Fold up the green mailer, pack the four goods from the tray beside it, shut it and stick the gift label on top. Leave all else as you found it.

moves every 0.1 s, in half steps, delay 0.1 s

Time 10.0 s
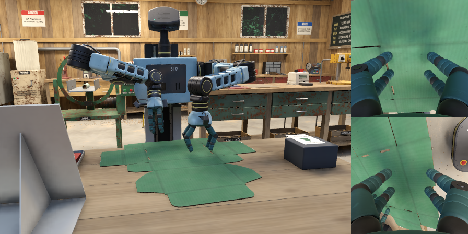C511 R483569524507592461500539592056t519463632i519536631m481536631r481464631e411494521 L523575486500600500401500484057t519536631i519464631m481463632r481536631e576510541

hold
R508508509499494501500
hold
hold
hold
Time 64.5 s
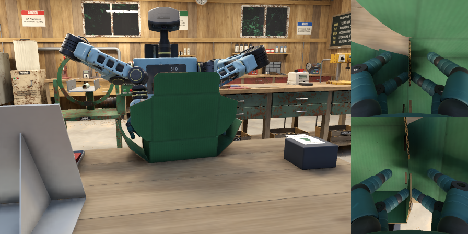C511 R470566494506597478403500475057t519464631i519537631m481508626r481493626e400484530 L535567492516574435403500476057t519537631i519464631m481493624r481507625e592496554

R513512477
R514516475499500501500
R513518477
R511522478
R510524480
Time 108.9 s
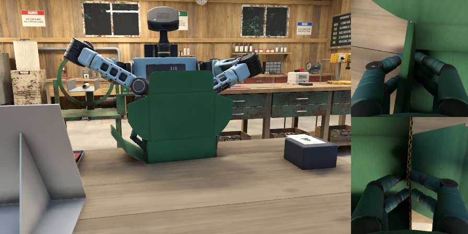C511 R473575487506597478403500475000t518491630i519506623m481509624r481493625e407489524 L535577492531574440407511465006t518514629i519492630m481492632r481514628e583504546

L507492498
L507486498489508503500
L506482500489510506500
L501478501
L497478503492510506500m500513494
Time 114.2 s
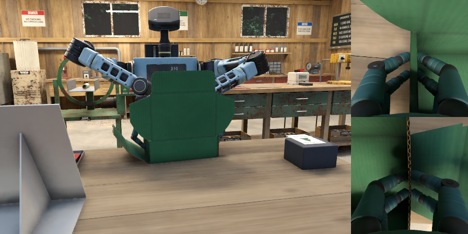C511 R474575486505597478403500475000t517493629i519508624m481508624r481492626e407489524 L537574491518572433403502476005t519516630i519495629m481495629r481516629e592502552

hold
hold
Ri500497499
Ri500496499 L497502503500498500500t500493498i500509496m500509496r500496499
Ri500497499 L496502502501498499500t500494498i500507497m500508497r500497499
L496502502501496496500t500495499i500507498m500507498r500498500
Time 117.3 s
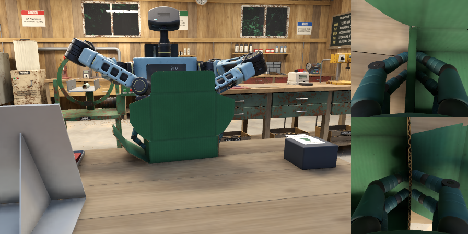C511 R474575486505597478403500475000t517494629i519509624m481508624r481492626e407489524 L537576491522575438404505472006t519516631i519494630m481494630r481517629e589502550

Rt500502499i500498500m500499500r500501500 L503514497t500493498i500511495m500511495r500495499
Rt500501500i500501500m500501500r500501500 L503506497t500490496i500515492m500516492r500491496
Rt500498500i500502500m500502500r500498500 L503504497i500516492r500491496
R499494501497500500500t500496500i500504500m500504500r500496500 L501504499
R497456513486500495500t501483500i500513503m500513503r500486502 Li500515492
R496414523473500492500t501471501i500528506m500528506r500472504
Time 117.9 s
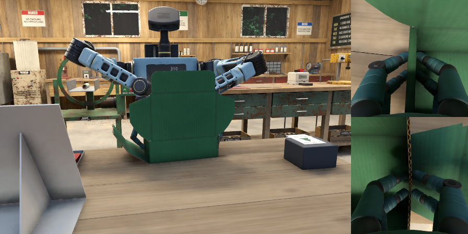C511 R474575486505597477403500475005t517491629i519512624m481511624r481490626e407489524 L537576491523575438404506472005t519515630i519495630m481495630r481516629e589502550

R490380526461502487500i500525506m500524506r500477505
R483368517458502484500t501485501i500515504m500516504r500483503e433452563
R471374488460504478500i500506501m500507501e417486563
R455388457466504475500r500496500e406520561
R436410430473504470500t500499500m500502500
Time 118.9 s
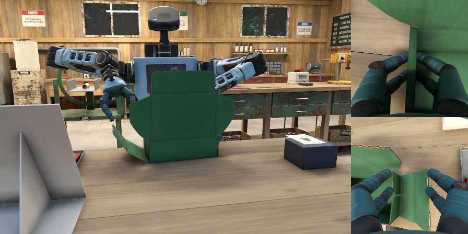C511 R453541472534575444406526477059t518462631i519538631m481537631r481462631e375494548 L537576491523575437404506472005t519516630i519495630m481495630r481516629e589502550

R375562466509500457500
R384576471511500454500
R401592476511500454500
R424602480510502455500
R478594494507502468500
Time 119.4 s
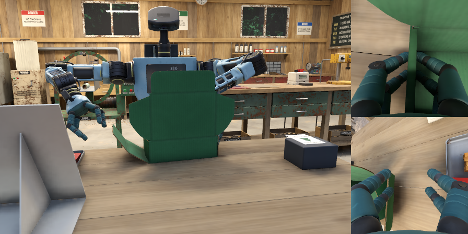C511 R430555465557564449419555480059t518462631i519538631m481537631r481462631e366509562 L537576491523575437404506472005t519516630i519495630m481495630r481516629e589502550

R529578507
R547548513500502494500
hold
hold
hold
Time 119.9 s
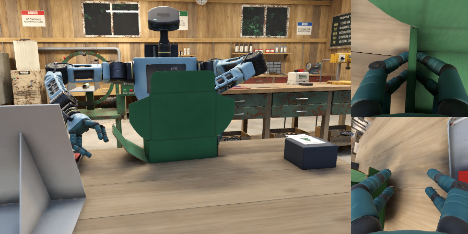C511 R433567466563559449425564482059t518462631i519538631m481537631r481462631e367511559 L537576491523575437404506472005t519516630i519495630m481495630r481516629e589502550

R503500503
hold
R513492506499500501500
R532478512498500506500e499500499
R551466518498502511500e500496497
R562458523497502513500
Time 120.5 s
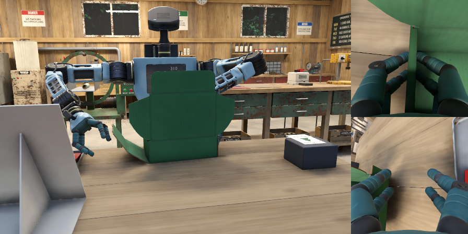C511 R435566467562560449424563482059t518462631i519538631m481537631r481462631e367511560 L537576491523575437404506472005t519516630i519495630m481495630r481516629e589502550

R566454522498502511500
R569454521
R569458519499500504500
R572464518
R573470520
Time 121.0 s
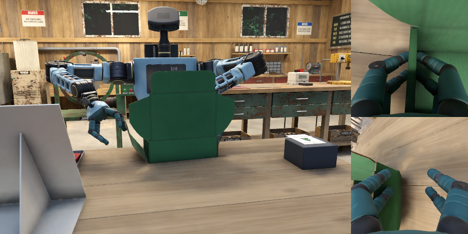C511 R449557471558563448420558482059t518462631i519538631m481537631r481462631e368508557 L537576491523575437404506472005t519516630i519495630m481495630r481516629e589502550

R576478520
R578484521
R581492521
R579500522
R578510521
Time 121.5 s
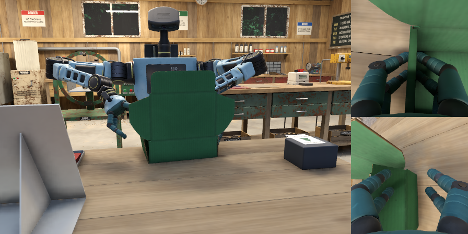C511 R464554474557563448420557481059t518462631i519538631m481537631r481463631e372504549 L537576491523575437404506472005t519516630i519495630m481495630r481516629e589502550

R571524520
R560542516499500501500r500498500
R549552514498500509500
R539552510496500520500r500497501
R527540508493500523500r500497501
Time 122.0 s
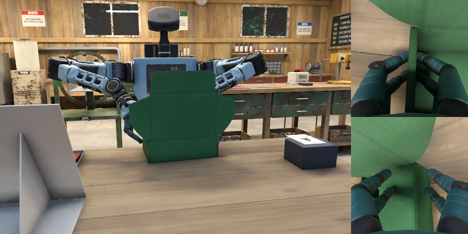C511 R477560477556564447419555481059t518462631i519538631m481537631r481463631e379504540 L537576491523575438404506472005t519516630i519495630m481495630r481516629e589502550

hold
hold
R503504500
hold
Rr500501500
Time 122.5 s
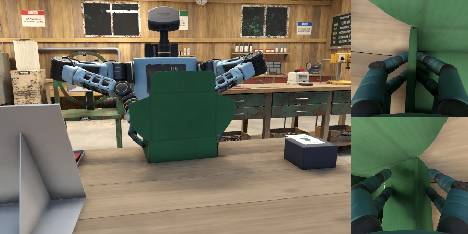C511 R479564478550567446414548480059t518462631i519538631m481538631r481460631e384505535 L537576491523575437404506472005t519516630i519495630m481495630r481516629e589502550

hold
R501502501500500503500t500505500i500495500m500495500r500499500 Lt500487494i500517490m500517490r500488495
R501504501498500509500r500499500 Lt500483492i500523486m500523486r500482492
R500508500495502514500t500505500i500495500m500500501e518486486 Lt500482492i500523485m500524485r500481491
R501510501494502519500t500505500i500495500m500501500e520488483 Li500524485
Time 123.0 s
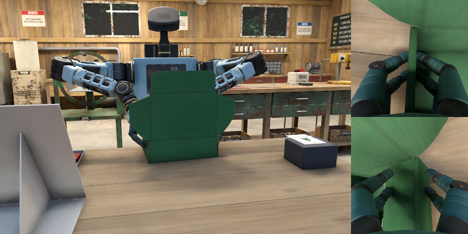C511 R479565478549568445413546480051t518466631i519534631m481536631r481460631e384505535 L537576491523575438404506472004t519515630i519495630m481495630r481515629e589502550

R500512500493502520500t500505500i500495500e524486482
R499512501494500522500t500505500i500495500e524492482
R499512501493500523500t500505500i500495500
R499512501493500523500t500505500i500495500
R499512501491502522500t500505500i500495500
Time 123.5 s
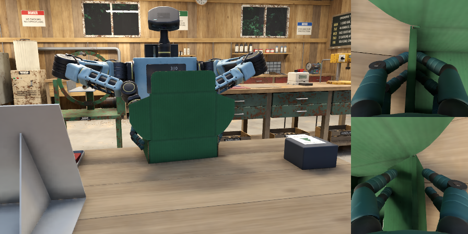C511 R479567478538572442408532478038t518473631i519528631m481537631r481459631e388503531 L537576491523575438404506472004t519515630i519496630m481495630r481515629e589502550

R497512500493502520500t500505500i500495500
R497512500493502520500t500505500i500495500
R497512500493500520500t500505500i500495500
R497512500493500520500t500502500i500495500
R497512500494500519500t500499500i500495500
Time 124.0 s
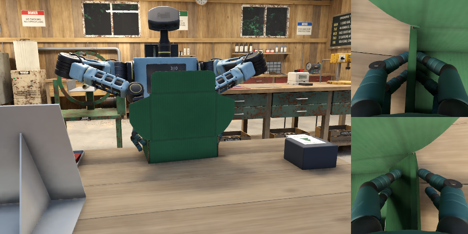C511 R478569478528573438404517478024t519480631i519521631m481537631r481459631e393502528 L537576491523575438404506472004t519515630i519496630m481495630r481515629e589502550

R496512499493500517500t500501500i500499500m500499500r500501500
R496512499492500515500t500509497i500490496m500487498r500513499
R494512500494500513500t500517494i500481492m500476495r500525496
R494512500494502513500t500519492i500474487m500470492r500531493
R494510500494502510500r500521495
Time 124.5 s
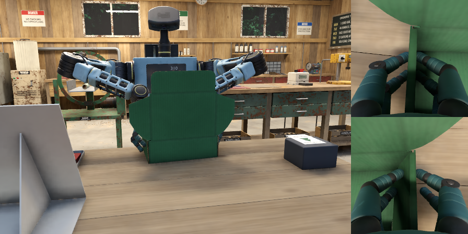C511 R477572477520573434403505477013t519486629i519515629m481522629r481474630e397501526 L537576491523575438404506472004t519515630i519496630m481495630r481515629e589502550

R497510500t500518493i500474488m500484494r500517494
R499512499499500501500i500474488m500489496r500514495
hold
hold
hold
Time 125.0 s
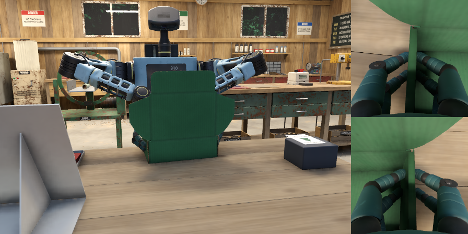C511 R477572477517571432403502477008t519488629i519513629m481514627r481481628e398502525 L537576491523575437404506472004t519515630i519496630m481496630r481515629e589502550

R497504497t499515494i500476489m500491497r500512496 Lt500484493i500521486m500522486r500483492
R497496497t499513495i500479491m500494498r500508497e501490501 Lt500486494i500519489m500519489r500486494
Rt500512495i500481492m500497499r500506498 Lt500488495i500516490m500517490r499489495
R499496499t500511496i500483493m500499500r500505499 Lt500489496i499515492m499515492r499490496
Ri500484494r500504499 Lt500490496i499514492m499514492r499491496
Rt500510497i500485494m501500500r500503499 Li499513493m499513493r499492497
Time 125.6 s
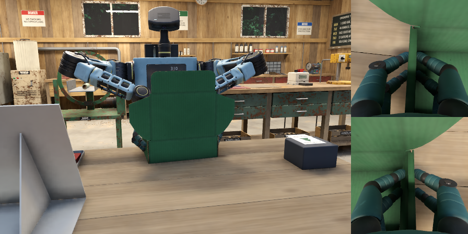C511 R477572477517572433403502477009t519488630i519513630m481514627r481480628e398501525 L537576491523575438404506472004t519516630i519495630m481495630r481516629e589502550

Ri500486494r500503499 Li499512493
Rt500510497i500486495 Lt500491497i499512494m499512494
Rt500509497m500501500r500502500 Lr499493498
Ri500487495 Li499511494m499511494
Lr499493498
Rr500502499 Li499511494m499511494
Rt500505498i500493497r500501499 Li499511494m499511494
Rt501500500i500499500r500500499
Rt500498500i500502500m500502500r500498500
Rt500496500i500504500m500504500r500496500
Rt500496500i500505500r500496501
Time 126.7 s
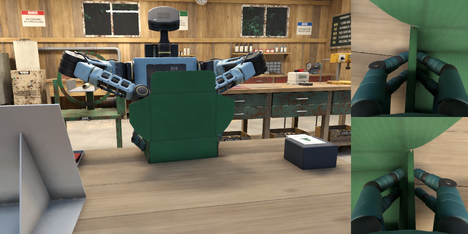C511 R476571477517572433403502477013t519485631i519514631m481516628r481478629e398500525 L537576491523575437404506472005t519516630i519495630m481495630r481516629e589502550

Rm500499500
Ri500502500r500498500
hold
R499502499499500501500
R497504497499502504500r500501500
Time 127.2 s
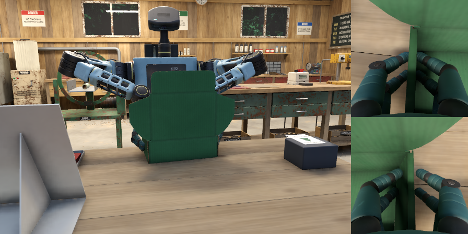C511 R476571477517572433403502477021t519481631i519518631m481517628r481472629e398500525 L537576491523575437404506472005t519516630i519495630m481495630r481516629e589502550

R494508498499504507500
R494510498498506509500r500502500
R494510498r500503500
Rt499501499
R496504499500502503500
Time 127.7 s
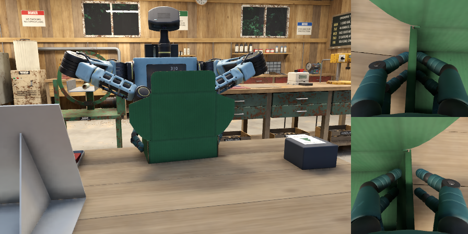C511 R476572477513572431402498480022t519480631i519518631m481516628r481473629e400501524 L537576491523575437404506472005t519516630i519495630m481495630r481516629e589502550

Rt499502499
Rr500503500
R497504500
Rt500499500i500496500m500502503r500498501
hold
Ri500496500m500501503r500498501
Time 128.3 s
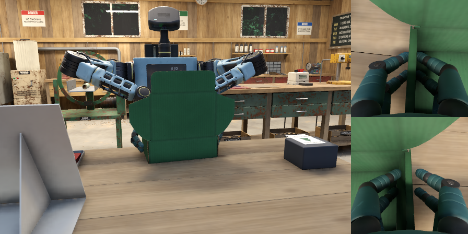C511 R475573477512572431402497480021t518479631i519517631m481517629r481472630e400501524 L537576491523575437404506472005t519516630i519495630m481495630r481516629e589502550

Ri500496500m500498501
Rt500499500i500496500m500497500
Ri500496500m500496500
Ri500496500m500496500
Ri500496500m500496500
R500500500i500496500m500496500r500500501
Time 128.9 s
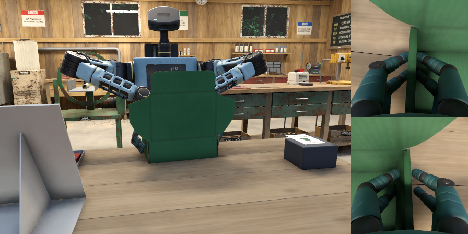C511 R475573476511572431402497480017t518477631i519511631m481514631r481470631e400501524 L537576491523575437404506472005t519516630i519495630m481495630r481516629e589502550

Ri500496500m500496500
Ri500495500m500496500 Li499511494m499510495r499493497
Ri500501500m500496500
Rm500496500
Rm500496500
